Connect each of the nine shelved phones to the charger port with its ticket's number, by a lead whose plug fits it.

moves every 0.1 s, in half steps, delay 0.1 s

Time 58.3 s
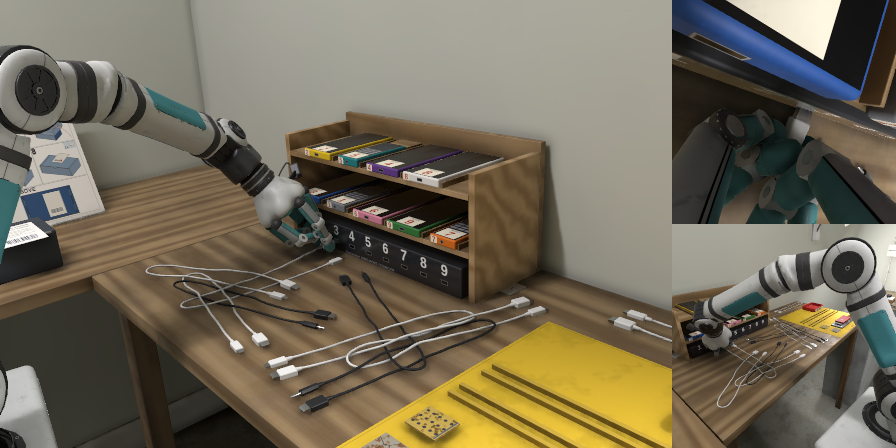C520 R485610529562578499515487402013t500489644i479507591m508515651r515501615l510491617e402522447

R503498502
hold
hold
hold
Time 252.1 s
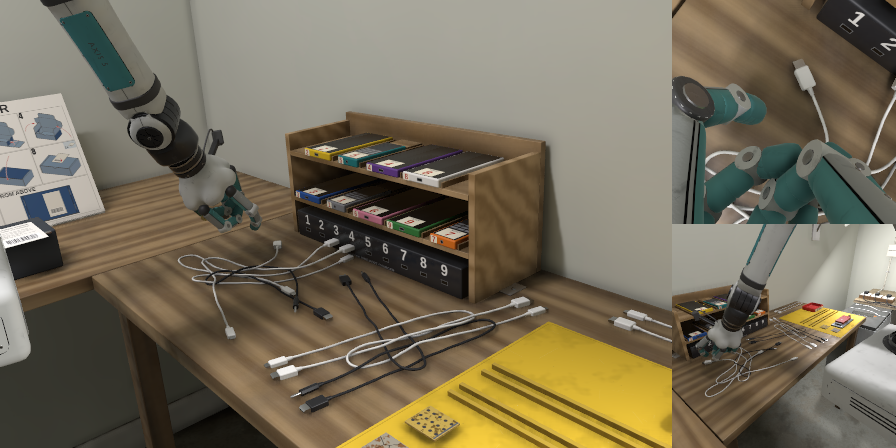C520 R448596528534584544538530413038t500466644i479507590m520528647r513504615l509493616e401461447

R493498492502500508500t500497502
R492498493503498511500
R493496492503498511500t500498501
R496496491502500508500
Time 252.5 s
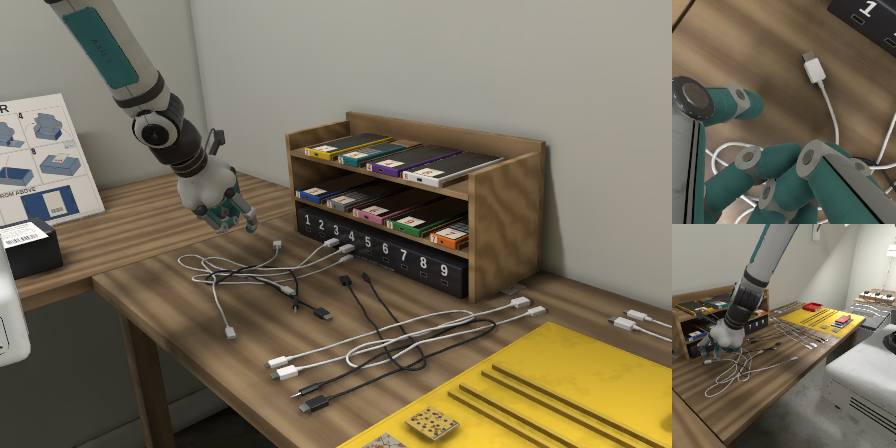C520 R447596527527585545536534413040t500464646i479507590m520528647r513504615l509493616e401460445

R495498493502500508500t500499500
R493500492501500510500
R493500492503498511500
R493498492503498511500
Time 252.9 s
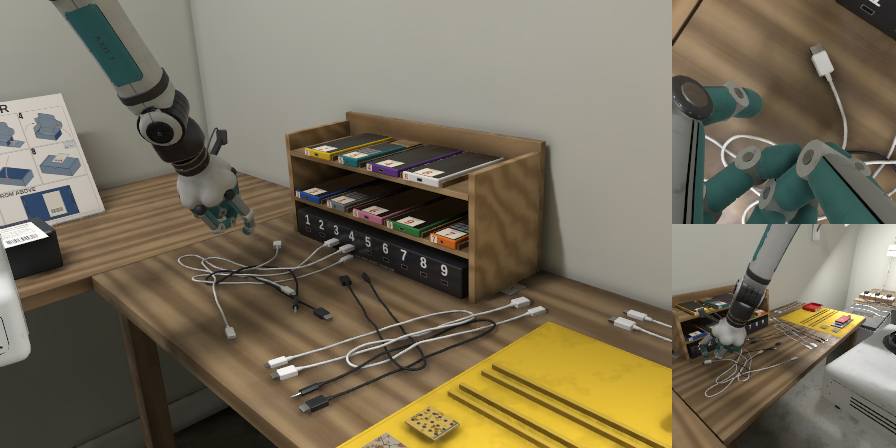C520 R445596526521587546534538414041t500463646i479507590m520528647r513504615l509493616e402460444

R493498492502500508500
R493498492502500508500
R493498492501500510500
R493498492499500511500
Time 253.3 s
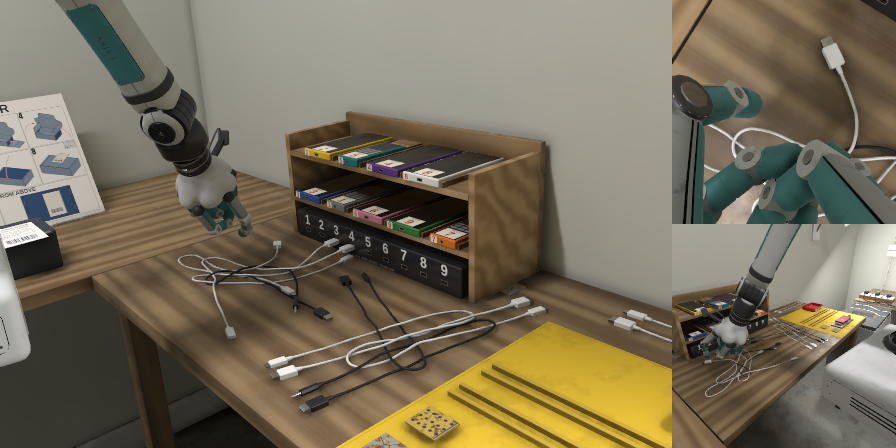C520 R444596525514587547531541414041t500463646i479507590m520528647r513504615l509493616e403460443

R493498492497498510500
R493498492495498509500
R494498494493500508500
R493498496491500504500
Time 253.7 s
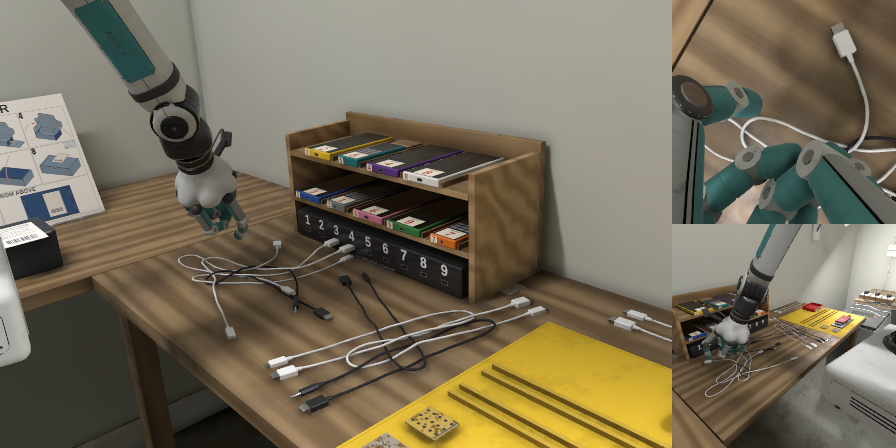C520 R442596523509589544529540413041t500463646i479507590m520528647r513504615l509493616e403460442

R492498493487498502500
R490498492486498501500
R493498492485500498500
R493496492483500493500
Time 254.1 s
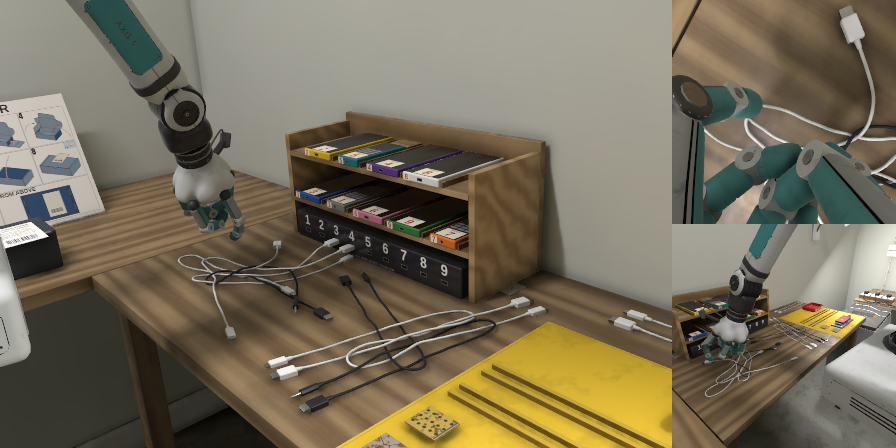C520 R441596522507593536530532410041t500463646i479507590m520528647r513504615l509493616e403460443

R492496493483500490500
R492498493482500488500
R492498493484500484500
R492498493487500486500
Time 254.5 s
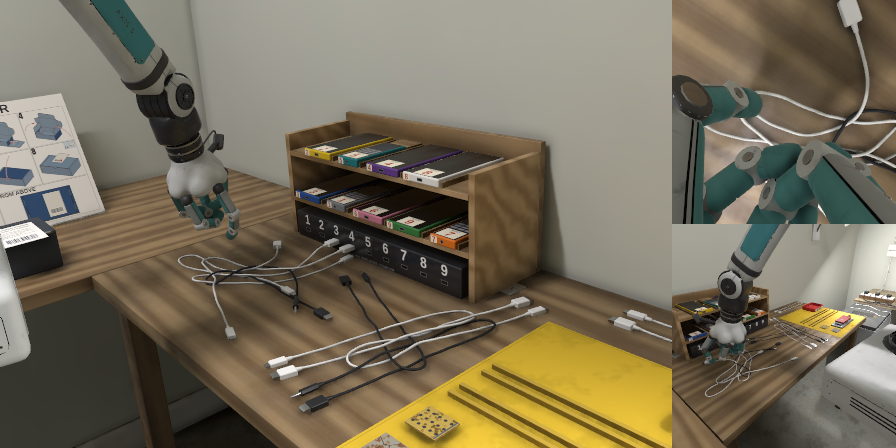C520 R440596521515596523532517407041t500463646i479507590m520528647r513504615l509493616e400460445

R492498493491498488500
R496498495
hold
hold
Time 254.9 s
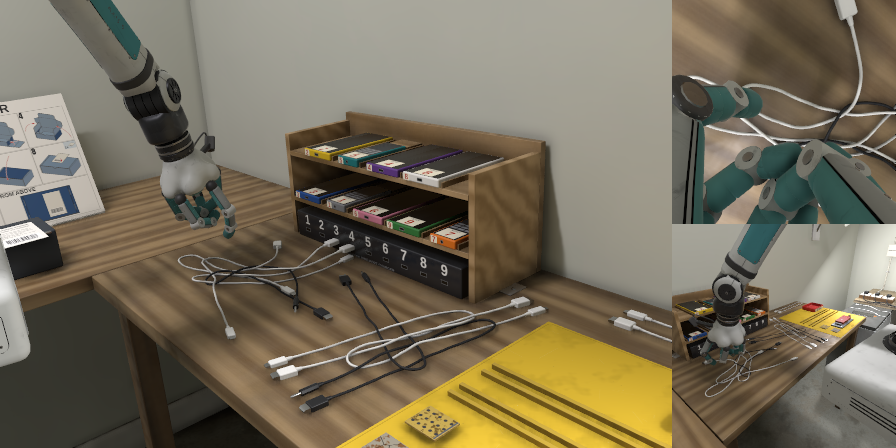C520 R439596520521596518534510406041t500463646i479507590m520528647r513504615l509493616e398460446

R503498495504504505500t500502496i512496529m505506498r490494500l493508509
R505498491509508509500t500506488i562480561m502503493r471520517l436490537
R506498490512512511500t500506488i626459542m500500490r471520516l378470512
R507498488516516513500t500504491i627460515m496495488
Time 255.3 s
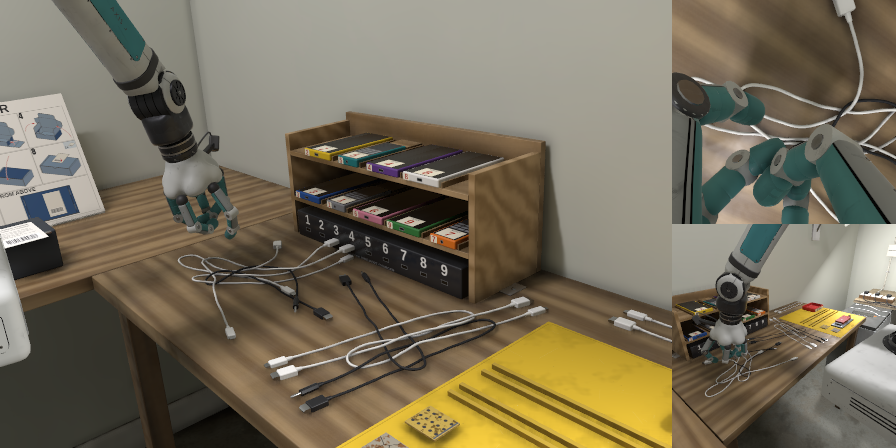C520 R439596519517596522528517405042t500468636i526490650m522530641r492517630l456485653e399459444

R510496487518518512500m496494492
R512496486517518510500i531490481m497496496
R513498484517516507500t500499501i510497492
R511500484515516506500i504499496r499501500
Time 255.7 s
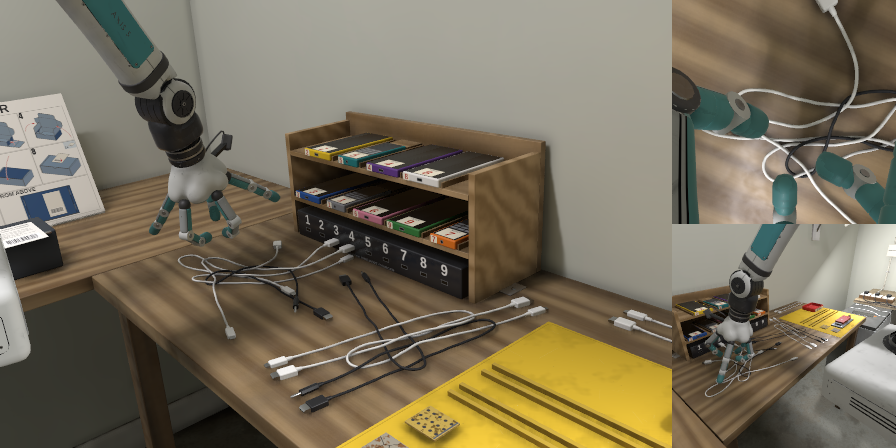C520 R441596517513594531515529405043t500470633i610464632m518524633r483524632l390464631e400458441

R511498484512518502500t500500499
R511496484512518500500t500500499
R509498484511518497500i504499496
R509500484506516497500i504499496
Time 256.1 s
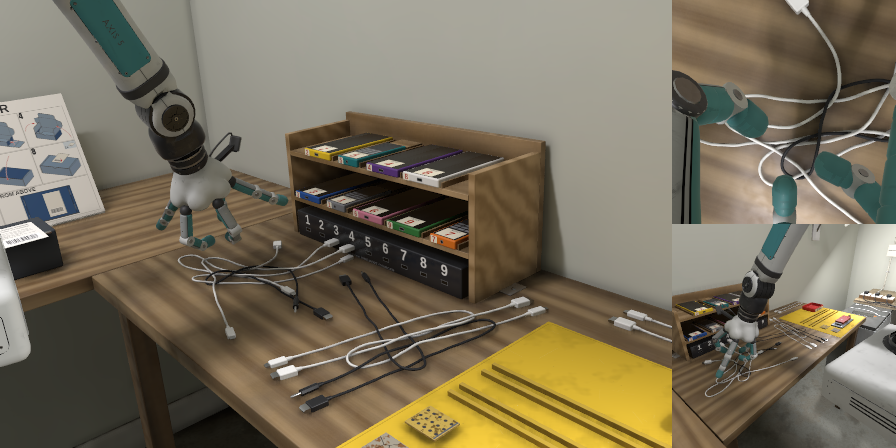C520 R444595514516591538502538408044t500470633i609465632m518524633r483525632l389464631e401457439

R511498485506516497500
R511498485507516495500
R509498484507516495500
R509500484506516497500
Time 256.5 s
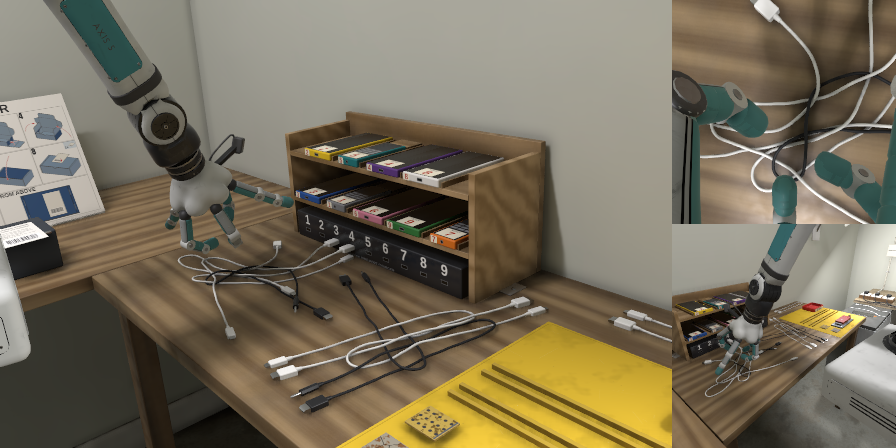C520 R447595511525588540490544411044t500470633i610465632m518524633r483525632l389464631e400456437

R511500484506516497500
R511500484505516496500
R511500484506516494500
R511500484507516495500
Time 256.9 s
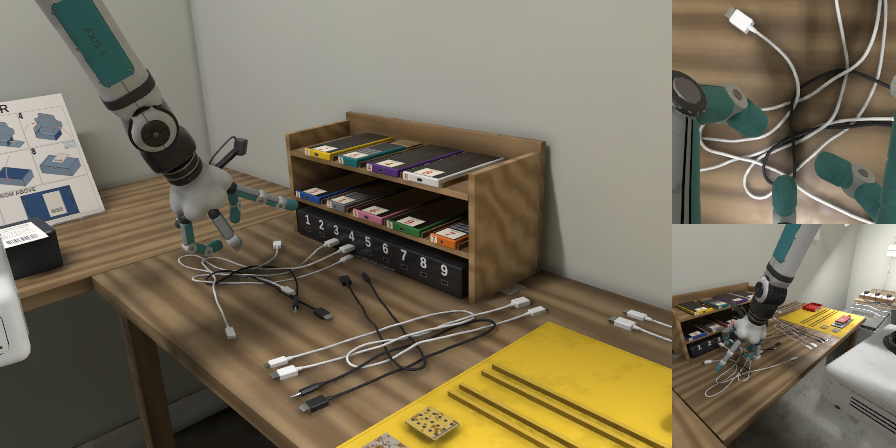C520 R450595509533585541481548414044t500470633i610465632m518524633r483525632l389464631e399456436

R511500485506516497500
R511500485505516496500
R511500485502514492500
R511500485500514491500
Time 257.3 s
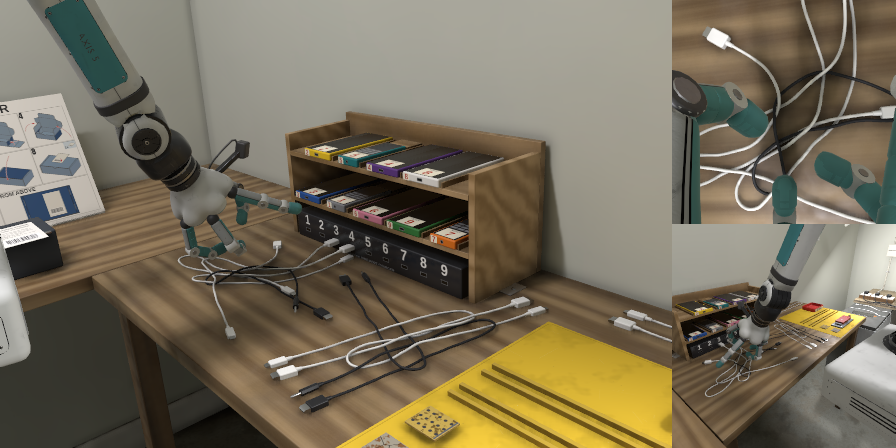C520 R453595506541582540473552419044t500470633i610465632m518524633r483525632l389464631e399456437

R510498487499516493500
R511498485495516493500
R511498485493516492500
R510498487493516492500
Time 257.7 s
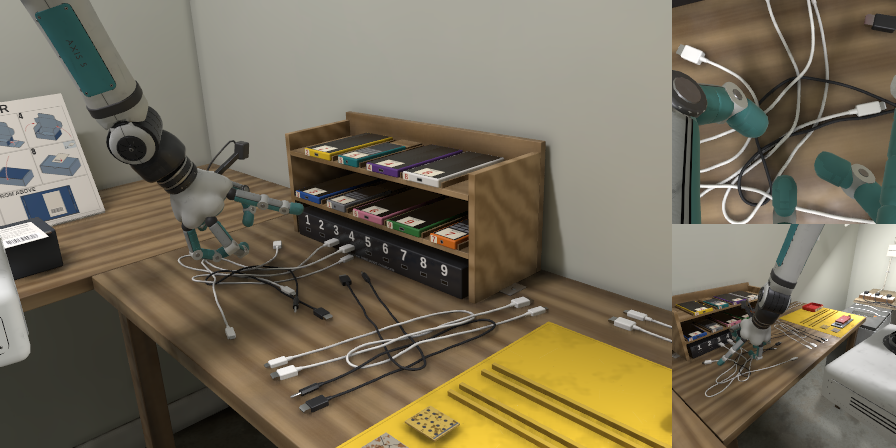C520 R455595503550581532466552421044t500470633i610465632m518524633r483525632l389464631e398457438

R510498487492516493500
R511500485489516496500
R512500486488518498500
R511498488489520499500
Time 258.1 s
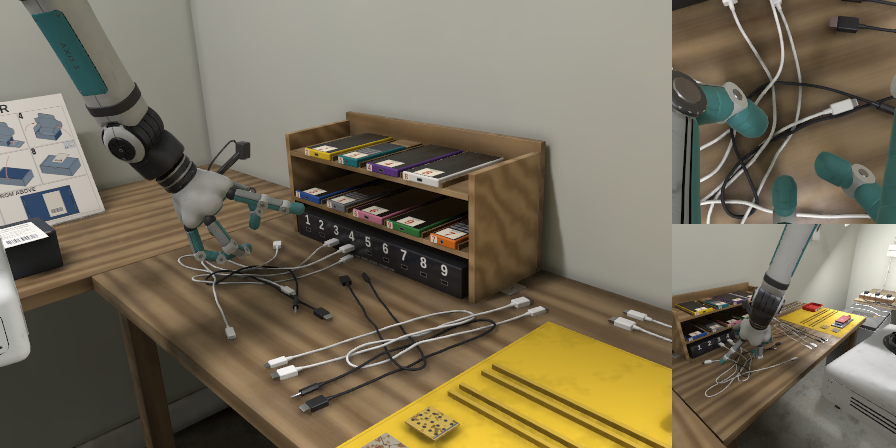C520 R458595500555581521460548422044t500470633i610465632m518524633r483525632l389464631e398457440

R510498487490520501500
R510498487489522503500
R512498486487522507500
R512498486488522509500
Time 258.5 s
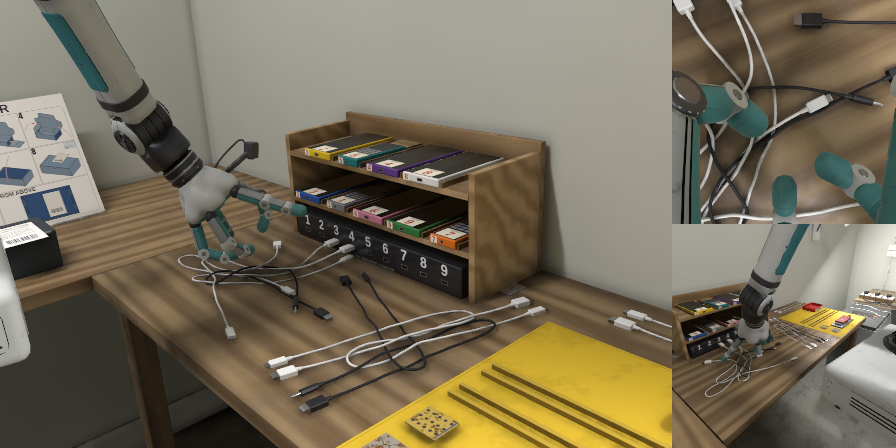C520 R460595497556583502445539426044t500470633i610465632m518524633r483525632l389464631e399459444

R514496487491524511500
R512498486494526515500
R512498486494526519500
R512496486495526522500
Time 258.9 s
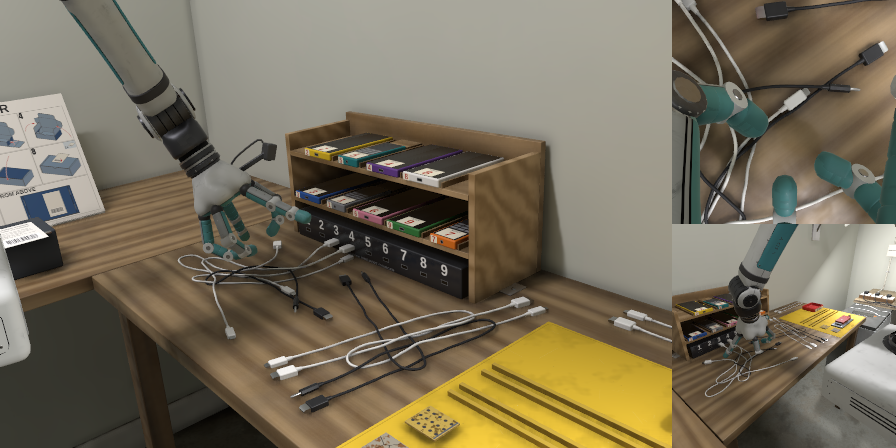C520 R463596495547588489430529435044t500470633i610465632m518524633r483525632l389464631e402461445

R511498488498526524500
R509498491502526526500
R508496493503520523500
R507498492504514518500
